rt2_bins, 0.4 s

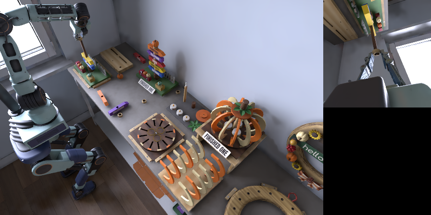R 432 255 307, -1 62 -78, -100 -1 1, 28. Base. Camera 95 -972 1053, 39 49 -78, 77 -63 -1

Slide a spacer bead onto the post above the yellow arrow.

0 128 128 90 128 128 128 225 128 128 128
